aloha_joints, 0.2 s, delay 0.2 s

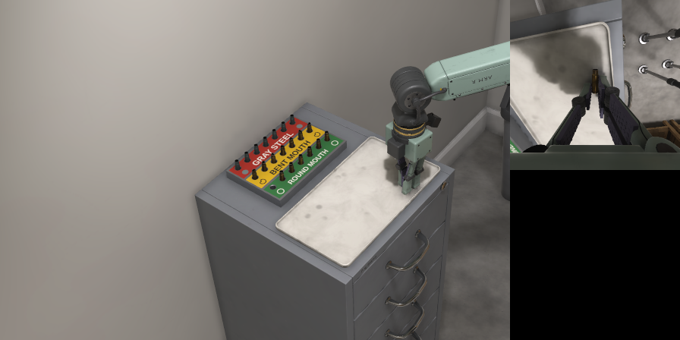R joints 79 106 -89 128 -76 81 148, 592 -89 803, 0 0 -100, -99 17 0, 11. Torso joints 577. Base. Camera -59 950 1998, 54 -50 -68, -74 -66 -10
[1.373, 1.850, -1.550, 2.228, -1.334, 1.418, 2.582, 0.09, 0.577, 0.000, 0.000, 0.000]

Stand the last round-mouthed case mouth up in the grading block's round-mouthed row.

[1.359, 1.847, -1.559, 2.209, -1.338, 1.417, 2.575, 0.13, 0.577, 0.000, 0.000, 0.000]
